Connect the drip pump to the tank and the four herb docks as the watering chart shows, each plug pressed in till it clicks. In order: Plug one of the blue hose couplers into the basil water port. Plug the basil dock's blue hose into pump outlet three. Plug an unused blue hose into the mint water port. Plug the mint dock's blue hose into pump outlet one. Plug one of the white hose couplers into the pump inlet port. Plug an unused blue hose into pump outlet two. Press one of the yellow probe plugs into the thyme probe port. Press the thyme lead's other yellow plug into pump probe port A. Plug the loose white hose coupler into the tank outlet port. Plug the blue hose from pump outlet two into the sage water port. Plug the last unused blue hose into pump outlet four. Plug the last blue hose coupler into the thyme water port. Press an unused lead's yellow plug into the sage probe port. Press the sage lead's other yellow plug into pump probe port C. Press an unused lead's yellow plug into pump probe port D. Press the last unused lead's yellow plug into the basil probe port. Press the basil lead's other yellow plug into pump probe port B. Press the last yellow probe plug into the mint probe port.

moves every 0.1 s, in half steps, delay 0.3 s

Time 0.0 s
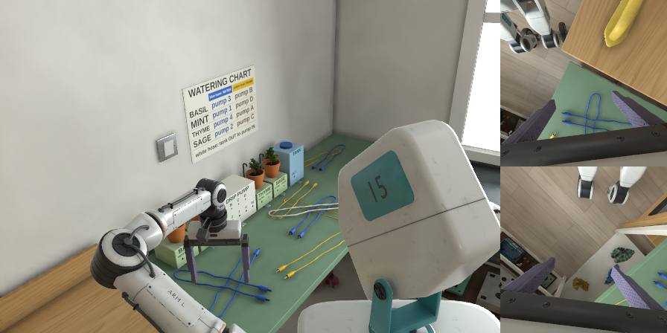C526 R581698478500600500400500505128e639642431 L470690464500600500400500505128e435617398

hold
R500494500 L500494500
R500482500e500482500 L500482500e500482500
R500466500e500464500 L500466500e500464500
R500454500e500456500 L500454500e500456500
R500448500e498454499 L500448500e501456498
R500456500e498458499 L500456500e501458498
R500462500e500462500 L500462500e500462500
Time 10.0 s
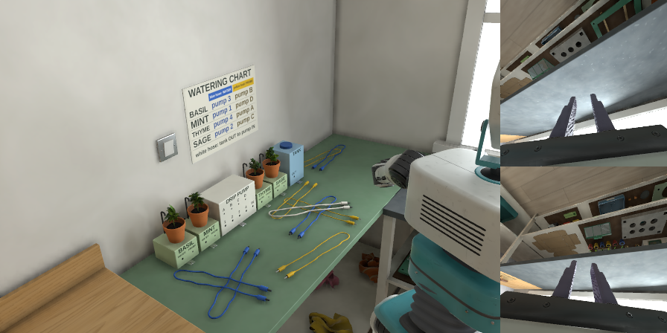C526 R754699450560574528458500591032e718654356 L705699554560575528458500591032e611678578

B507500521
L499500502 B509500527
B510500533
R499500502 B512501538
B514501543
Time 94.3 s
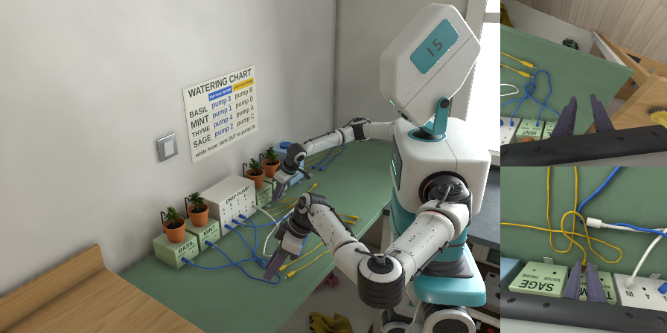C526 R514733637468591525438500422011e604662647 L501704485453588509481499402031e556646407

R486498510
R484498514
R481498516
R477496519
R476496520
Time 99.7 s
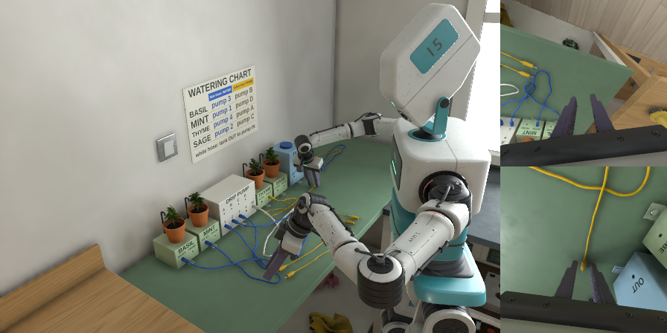C526 R561738672524591533418501557028e618660652 L501704485453588509481499402031e556646407

hold
R500500500500500500500
hold
hold
hold
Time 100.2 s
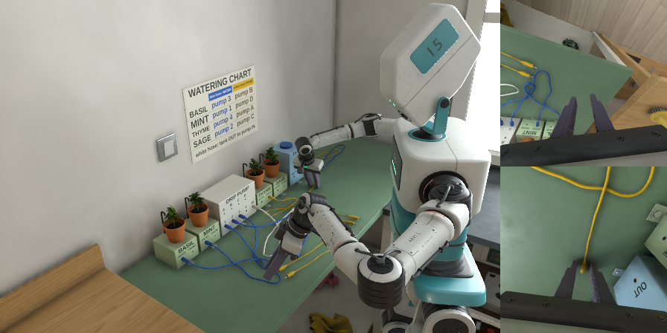C526 R561739672523591534417500556028e619660653 L501704485453588509481499402031e556646407

hold
hold
R498492499
R498480496500498500500
R488470488500494500500
R477462476502488501500
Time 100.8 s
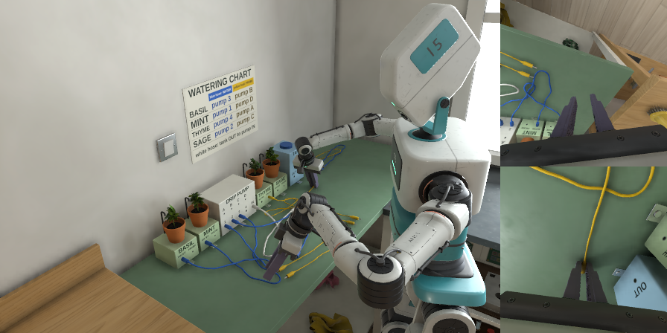C526 R561739672523591534417500556011e619660653 L501704485453588509481499402031e556646407

R461462457501480503500
R449466442501474503500
R439470434502470504500e460502489
R434474429502468504500e455502486
R433476426501466503500
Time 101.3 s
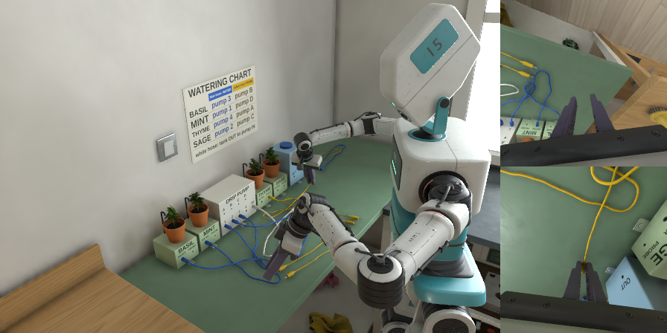C526 R554730664517592536411498546011e615659652 L501704485453588509481499402031e556646407

R433476426500466504500
R434478424501466506500
R431476425501466506500
R431478425499466506500
R433478426499466506500e453496473
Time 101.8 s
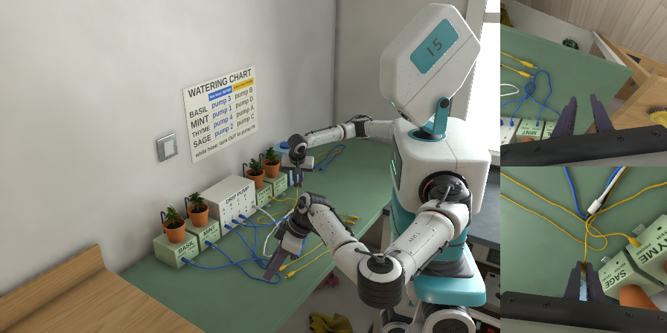C526 R536722644501591541401494515011e602661647 L501704485453588509481499402031e556646407

R431482425499466506500e451496470
R430484424499466506500e452498468
R431490422499464506500e455500466
R431492422499464506500e457498464
R431494422499464506500
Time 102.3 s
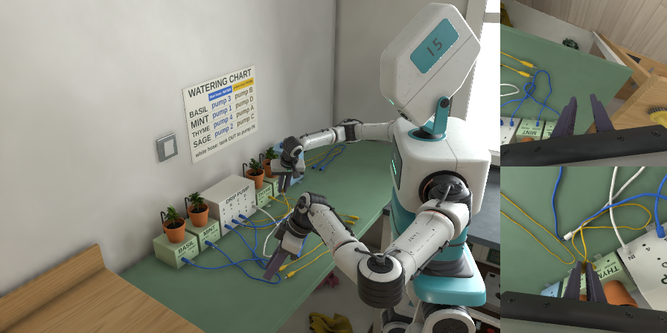C526 R517717622483591538402489483011e589661638 L501704485453588508481499402031e556646407

R431496422497464505500
R431496422497466505500
R431494422497466505500
R431494422497464505500
R430496424497466505500e466490453
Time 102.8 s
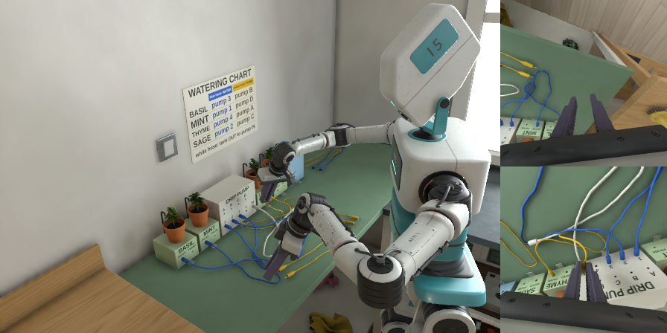C526 R498715600468590528414485451011e577661627 L501704485453588508481499402031e556646407

R433500437497470505500
R439504458497476505500
R449508480498484503500
R459510498499490502500
R472510507
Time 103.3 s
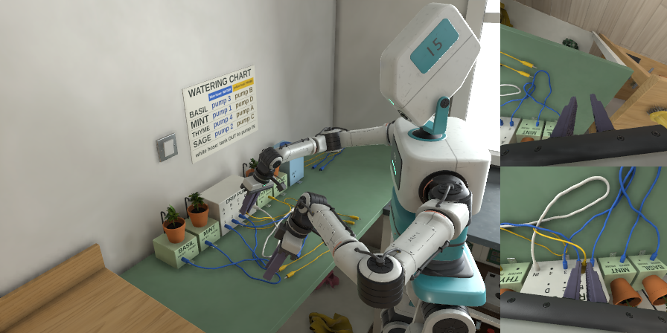C526 R480714582459590516432481429011e569659616 L501704485453588509481499402031e556645407

R485508509499500502500
R494504506
hold
hold
hold
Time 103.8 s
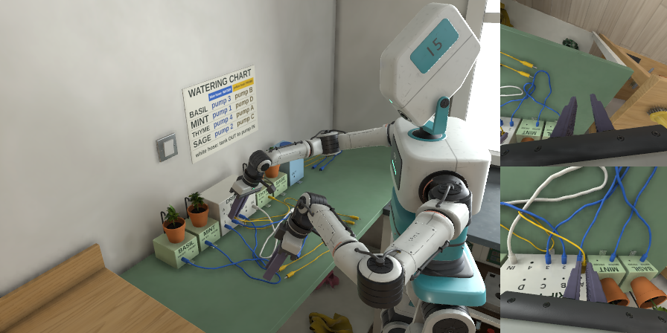C526 R470717580456589511439479423011e566659609 L501704485453588509481499402031e556645407

hold
hold
R495502504
R490502508
R488500509
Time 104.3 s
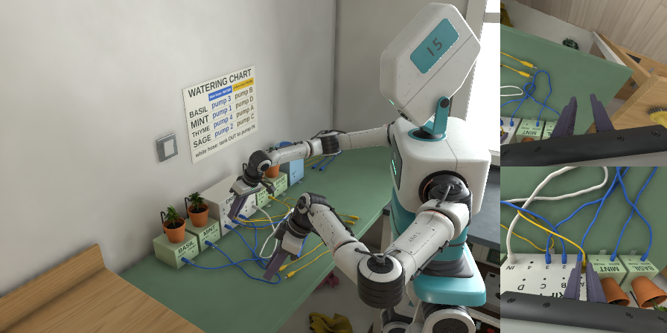C526 R470717581456589511439479424011e566659609 L501704485453588509481499402031e556645407

R485500512
R485500512
R485498512
R481498516
R480498518
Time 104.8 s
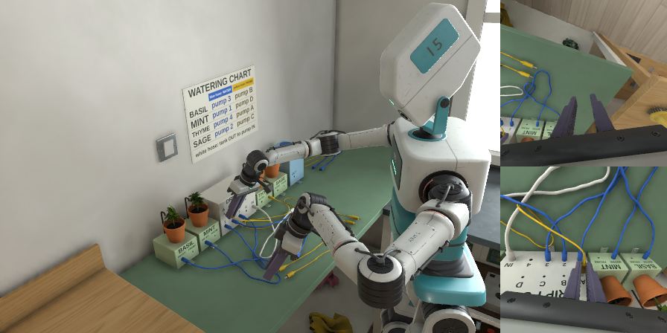C526 R468717583457590510439479424010e565659608 L501704485453588509481499402031e556645407

R478498520
R480498518
R481498516
R483498516
R493500507
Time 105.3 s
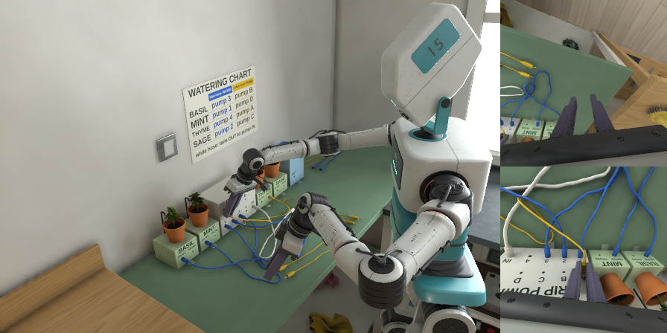C526 R466717584458590509439480424011e564658605 L501704485453588509481499402031e556645407

R502500501
R503500499
hold
R503500499
hold
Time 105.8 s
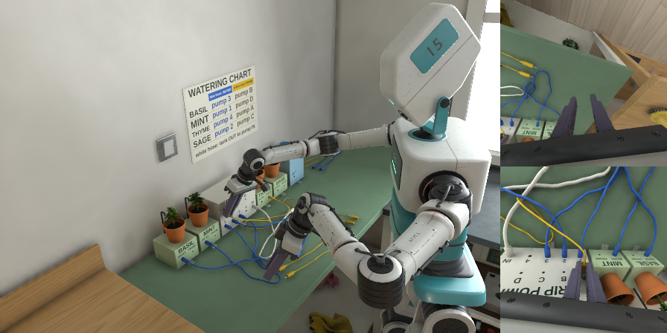C526 R466717584456589511439479424011e564658607 L501704485454588509481499402031e556645407

R503500499500500500518
hold
hold
hold
hold
hold
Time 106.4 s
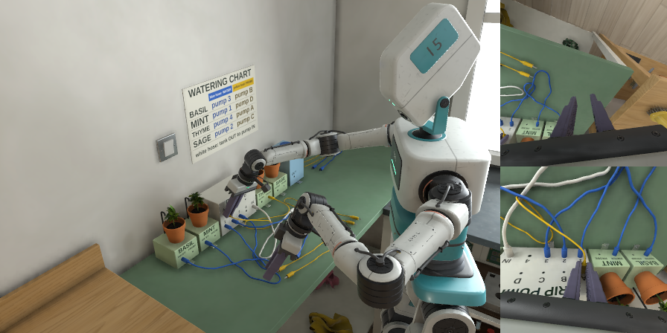C526 R466717584456589511439479423011e564659607 L501704485453588509481499402031e556645407

hold
hold
R503492495
R509482494
R519472495500504500500
R532470498501512498500e506488520
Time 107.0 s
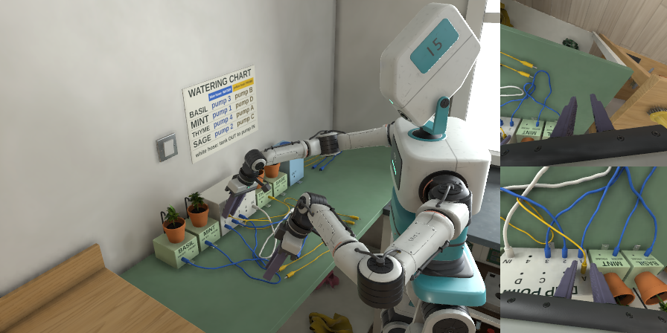C526 R466717584456589511439479424029e565659607 L501704485453588509481499402031e556645407

R548474511502524497500e509490524
R564482523503534495500e511492528
R576496540504546493500
R583506551504556493503
R586514555502558492500
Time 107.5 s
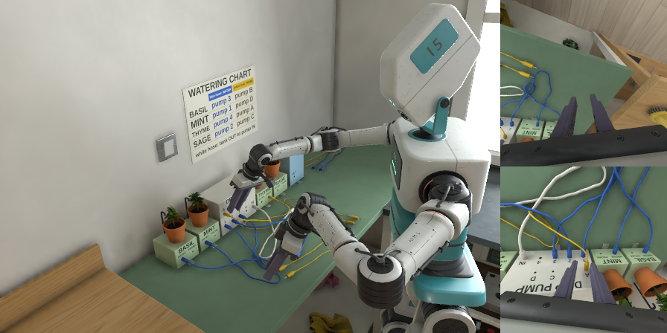C526 R475710585459589517429481432029e567656614 L501704485454588509481499402031e556646407

R586516555504558490500
R586522555504560490500
R584528554502560489500e517514518
R582534553499558490500e516500524
R579538551499558490500e519488530
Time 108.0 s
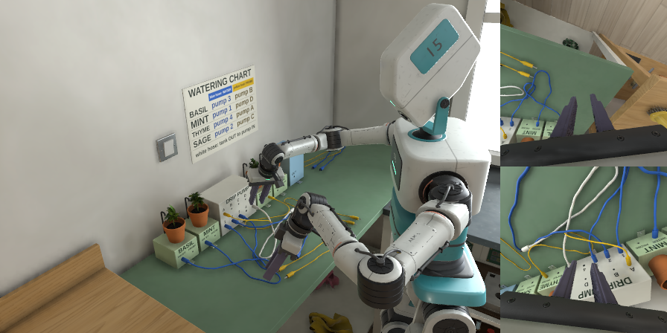C526 R498712599479591537404487476032e572660620 L501704485453588509481499402031e556646407

R578538548499558490500e523500528
R577538547498556492500e528516527
R571536541497550493500e531520526
R558530536497542493500
R541522525499530494500
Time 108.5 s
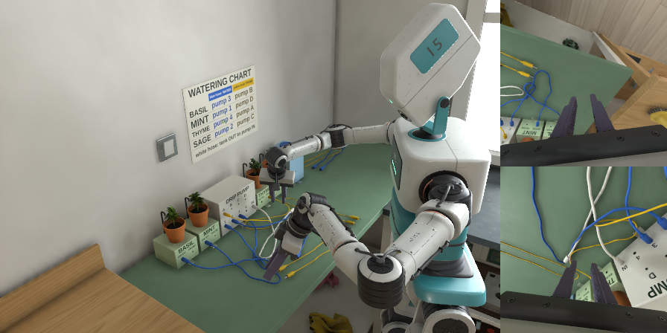C526 R521722613509591540405496532032e578662628 L501704485453588509481499402031e556645407

R526512516499518497500
R512506507498508499500
hold
R500500500
hold
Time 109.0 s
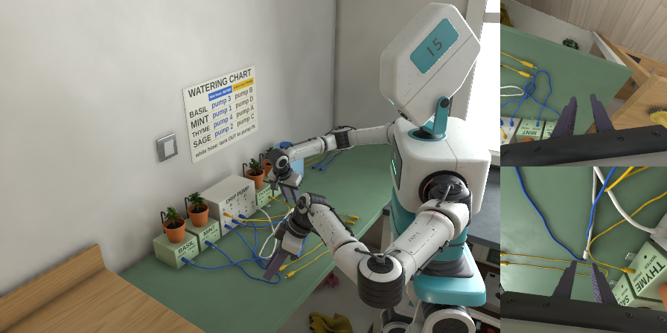C526 R533728621524591533419500559032e584665633 L501704485453588509481499402031e556645407

R500500500500500500491
R503504511495500504500
R508508521490498508500
R510514522488496509500
R507522519489496507500
R503528511
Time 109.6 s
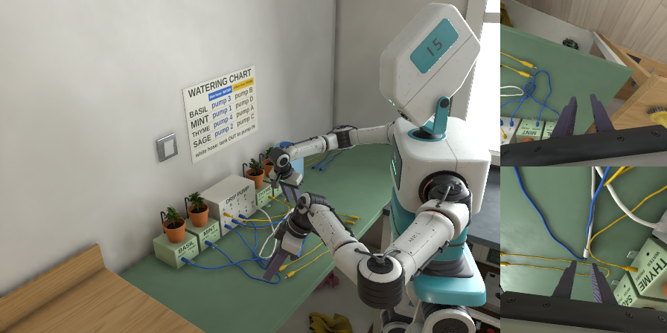C526 R533728622522593530419500559032e585665634 L501704485454588509481499402031e556645407

R501532503499500502500
R500528500
R499522497
R492512490
R487504483
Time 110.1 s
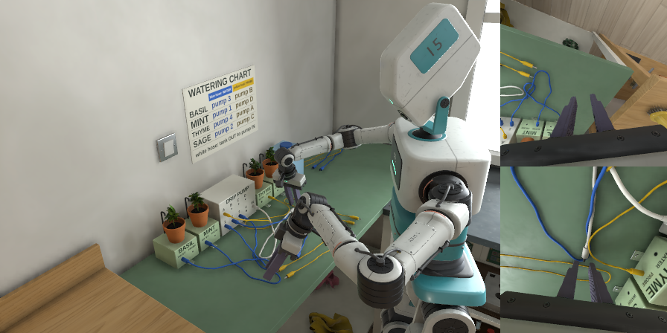C526 R535736626517595525418500558023e592667638 L501704485453588509481499402031e556645407

R482498475
R481498474
R482500475
R485500479
R495500492
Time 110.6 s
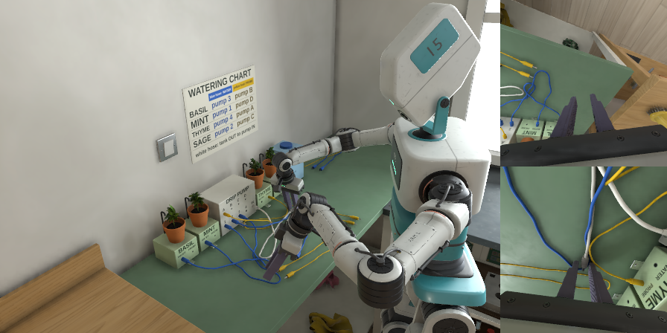C526 R532738621517595525418500557023e589668635 L501704485453588509481499402031e556645407

R504500505
hold
hold
hold
R500500500500500500477
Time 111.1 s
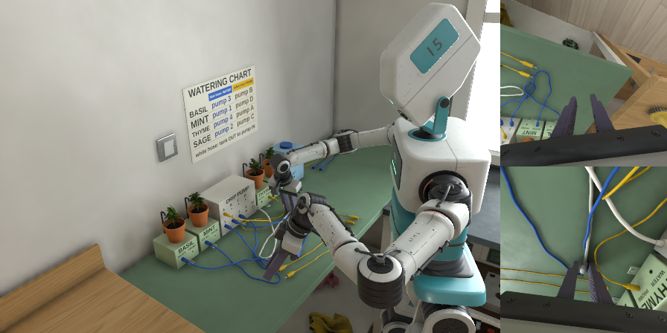C526 R530738619517595525418500558023e586669633 L501704485453588509481499402031e556645407

hold
hold
hold
hold
hold
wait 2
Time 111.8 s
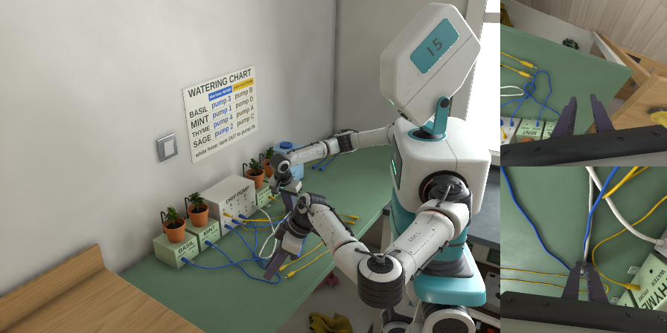C526 R530738619517595525418500557013e587669633 L501704485453588509481499402031e556645407

R500490500e497488505
R500478500
R501464503
R503450507498496499500
R508448517501486498500
R513452532503474499500
R522466549504460498500
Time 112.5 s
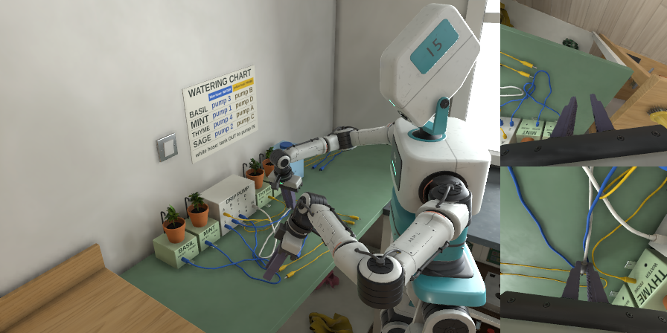C526 R530732619517595525418500557013e586666634 L501704485453588509481499402031e556646407

R528480562502448497500
R531488571504442498500
R534492575506440499500
R534498575506438499500
R534502575504438498500
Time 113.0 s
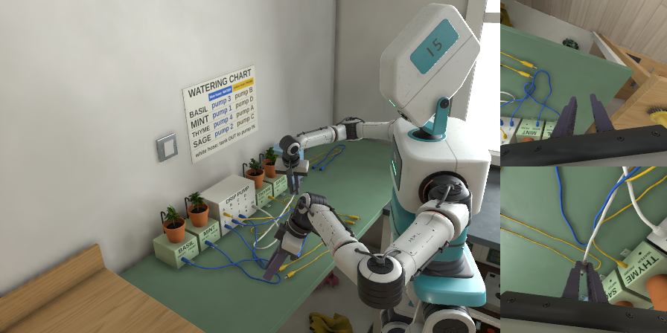C526 R536721634506594533402500518013e600659646 L501704485453588509481499402031e556646407

R532508574504438500500
R532512574503438502500
R532516574503438502500
R529518572503440502500
R518518565503448502500
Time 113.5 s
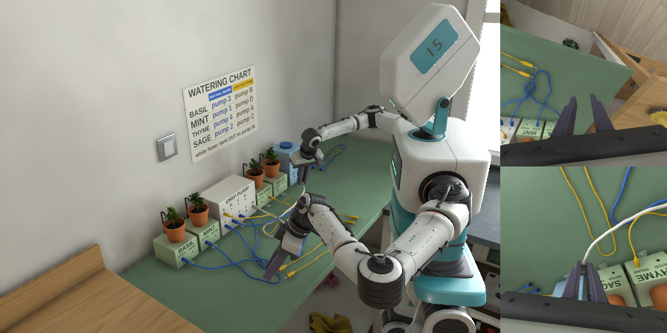C526 R546723655485593534409500459013e626650656 L501704485454588509480499402031e556646407

R508518559503458502500
R495518546502472501500
R485518535502484501500
R484514523
R488508512
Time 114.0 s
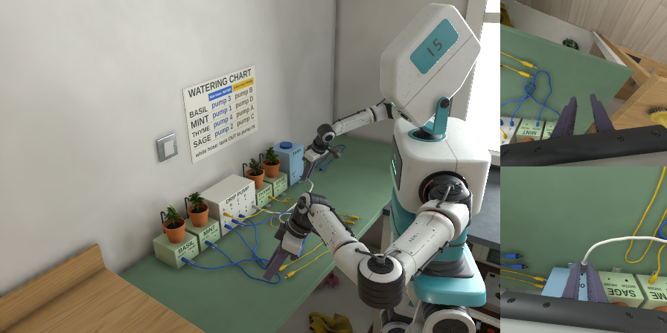C526 R549728672469592526435500424013e641643657 L501704485453588509481499402031e556646407

hold
R499500502
hold
hold
R500500500500498500500
hold
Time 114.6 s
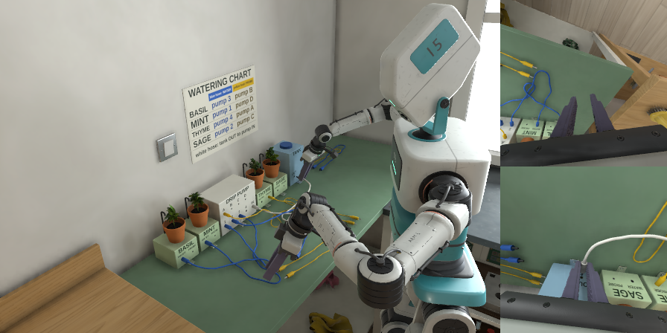C526 R547730675468591526437500422013e639645657 L501704485453588509481499402031e556646407

hold
R495500504498500496500
R489500507496500495500
R487500506498500496500
R491500506
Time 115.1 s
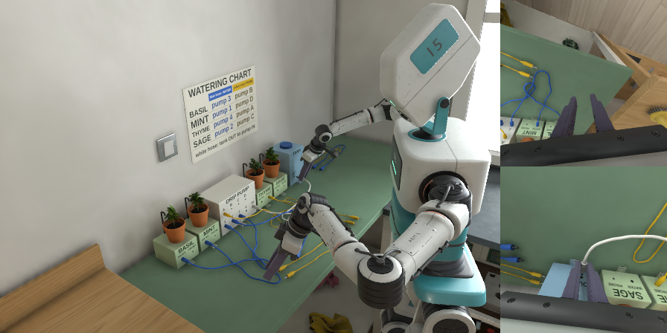C526 R547730675468591525438500422013e639644657 L501704485453588509481499402031e556646407

R493500507
R491500506
R489498507
R484498511
R479498515
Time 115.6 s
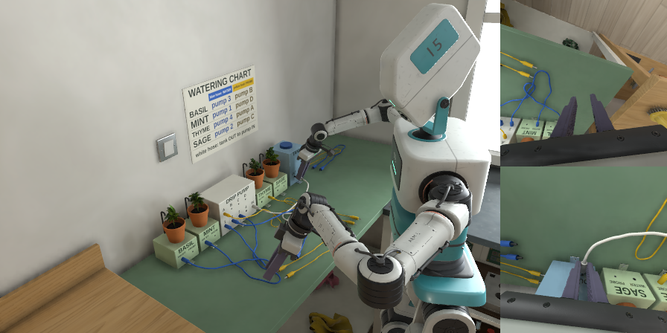C526 R544730677471593524438500422013e635647657 L501704485453588509481499402031e556646407

R478498517
R477496519
R475496518
R480496513
R483496513
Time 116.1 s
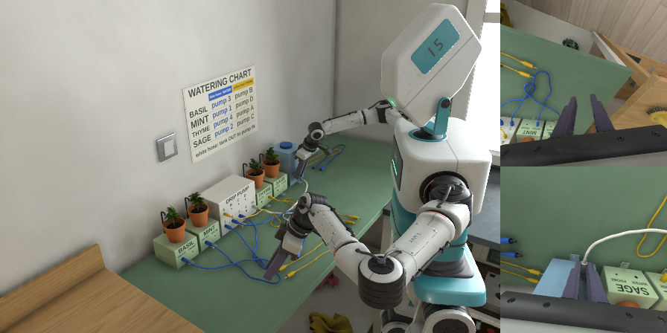C526 R542730679473594523438501422013e633648656 L501704484453588509481499402031e556646407

R491498506
R499498497
R502498497
hold
hold
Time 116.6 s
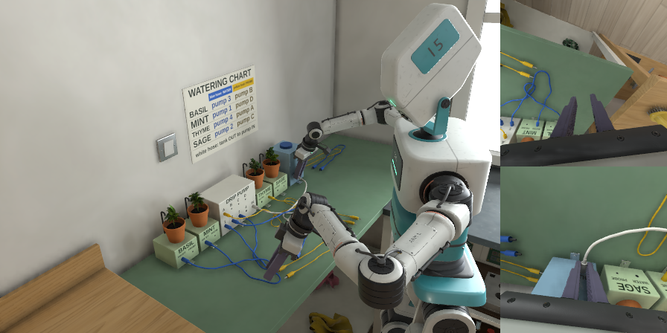C526 R542730679473594523437501422013e632648656 L501704485453588509481499402031e556646407

R500498496500500500518
hold
hold
hold
hold
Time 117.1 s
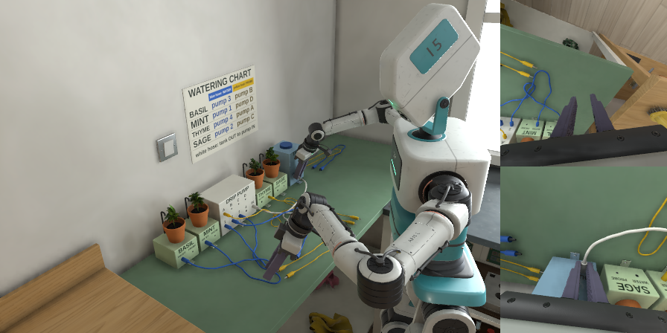C526 R542730679471592524437501422013e634648657 L501704485453588509481499402031e556646407

hold
hold
hold
R504492498
R510482492
R513472480500496500500
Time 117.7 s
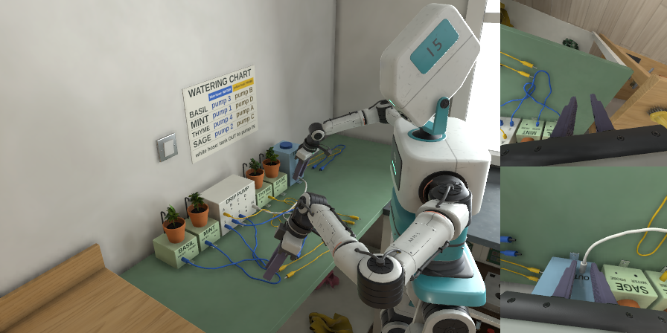C526 R542730679471593524437501422031e634648657 L501704485453588509481499402031e556646407

R513466468500492500500
R509468451498484499500
R503474434498476499500
R494484421499470502500
R489492415500466500500
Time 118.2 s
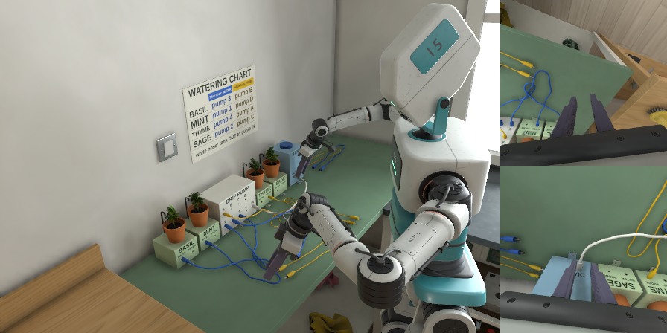C526 R545722671469593522443500418031e639644657 L501704485453588509481499402031e556646407

R488496413500464500500
R487498410500464500500
R487498410500464500500
R486496412499462502500
R486496412497462501500e476504501
